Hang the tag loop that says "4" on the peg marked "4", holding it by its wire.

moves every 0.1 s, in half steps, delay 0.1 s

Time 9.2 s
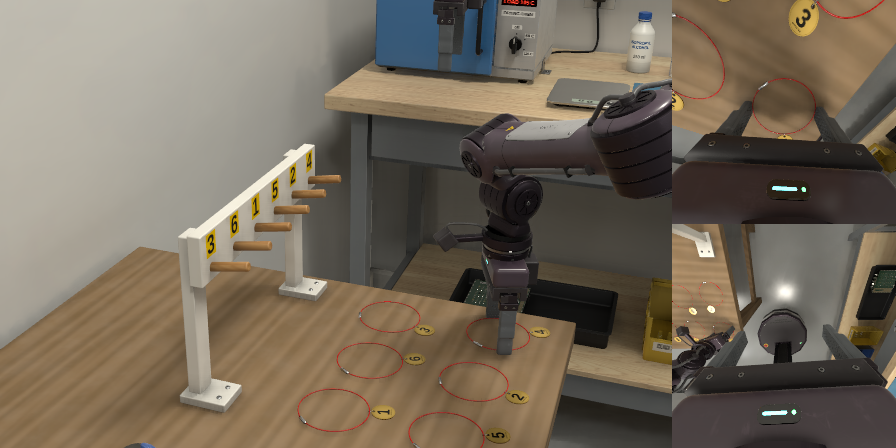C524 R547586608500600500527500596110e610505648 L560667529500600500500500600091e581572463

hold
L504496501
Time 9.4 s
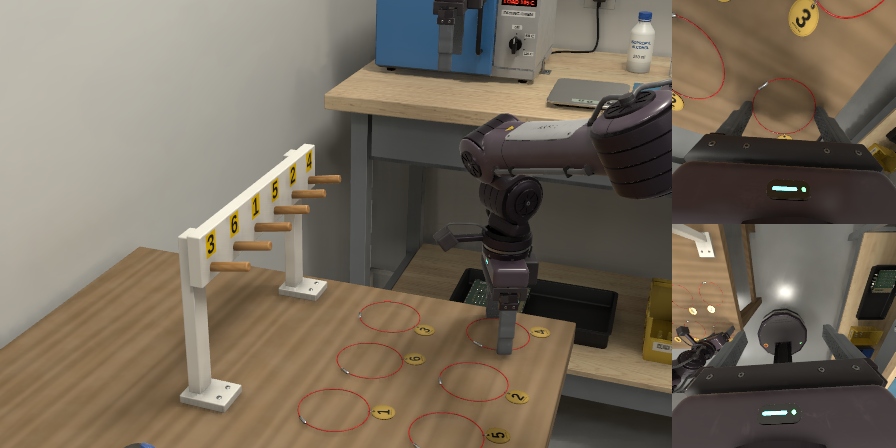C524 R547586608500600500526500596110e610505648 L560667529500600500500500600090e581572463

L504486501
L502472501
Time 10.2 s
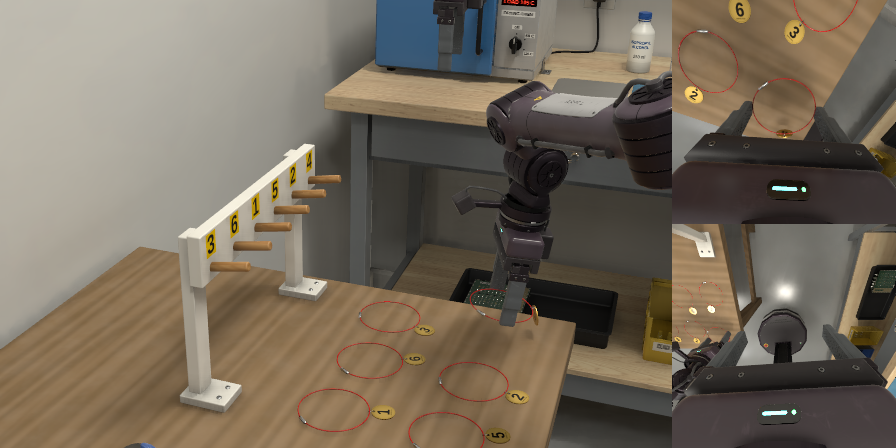C524 R547586608500600500526500596110e611505648 L560655528486599503503498600090e584567457

hold
L503500502
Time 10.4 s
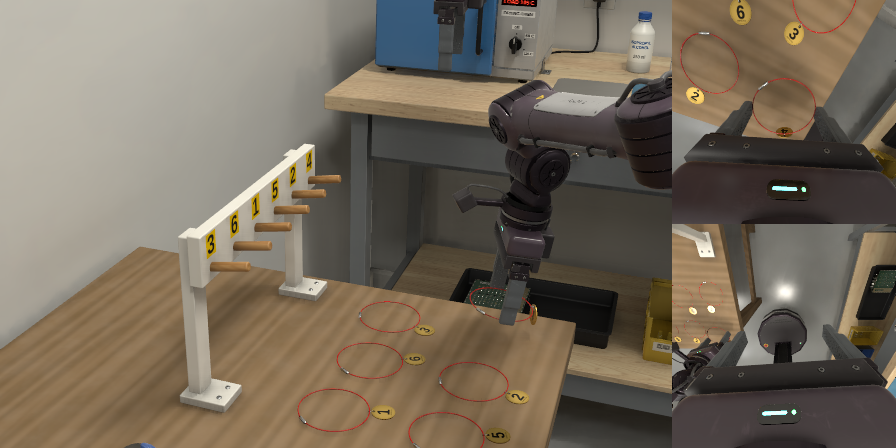C524 R547586608500600500527500596110e610505648 L560655529487599503503498600090e584567457

hold
hold
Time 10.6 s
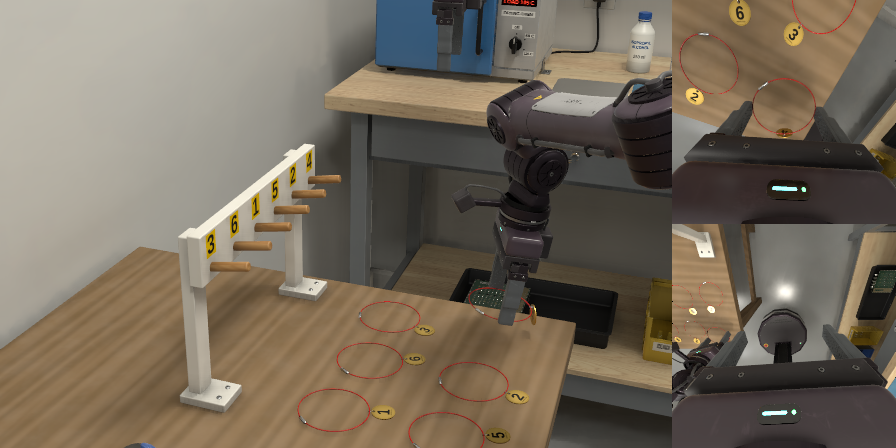C524 R547586608500600500526500596110e611505648 L560655529487599503503498600090e584567457

L504500501
hold
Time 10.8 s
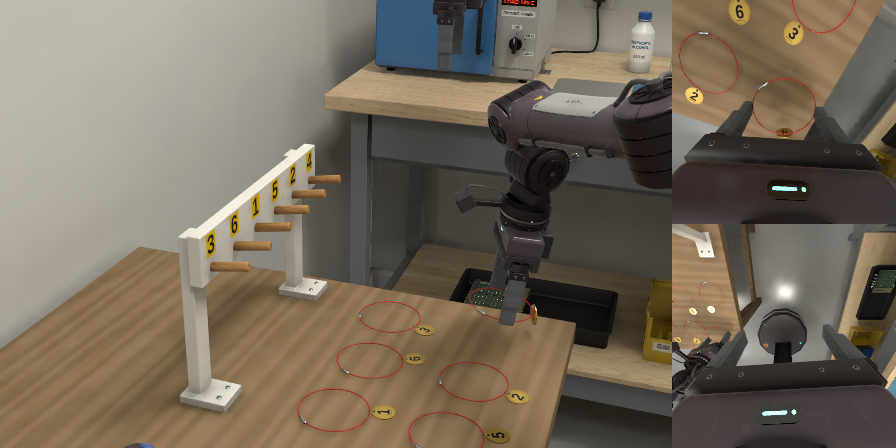C524 R547586608500600500526500596110e611505648 L560655529487599503503498600090e584567457

hold
hold
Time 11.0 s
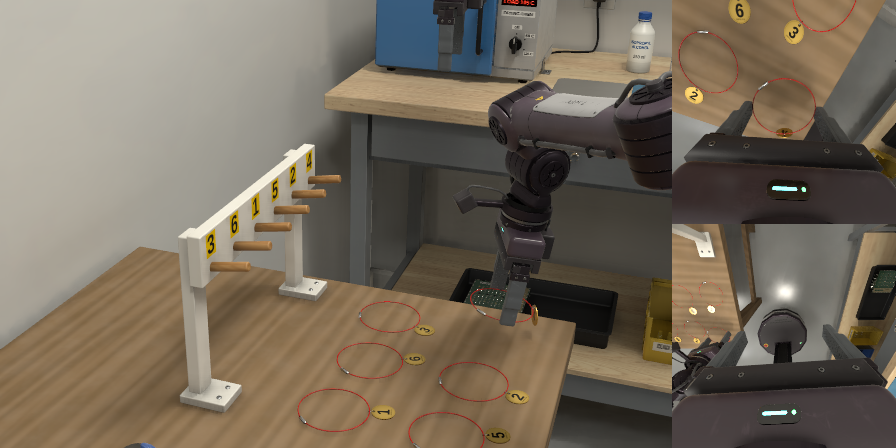C524 R547586608500600500526500596110e611505648 L560655529487599503503498600090e584567457

hold
L495478504502502511500
L486456509503504522500
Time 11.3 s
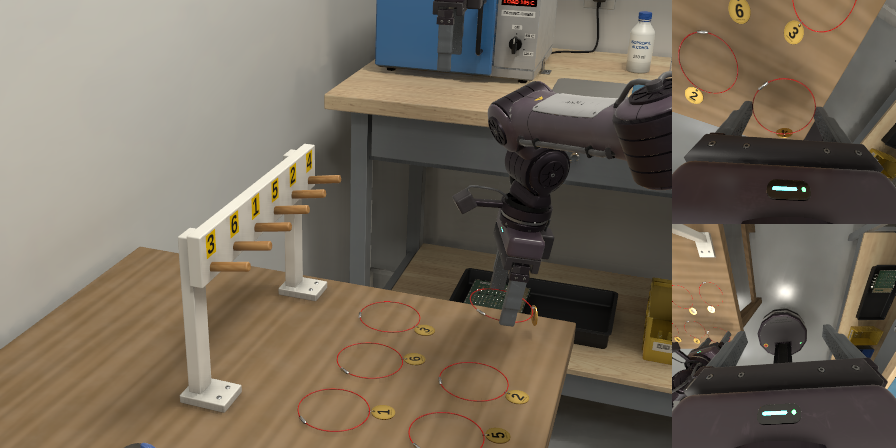C524 R547586608500600500527500596110e611505648 L560655529486599503503498600090e585567457

L474448515504504531500
L464450521505506536500
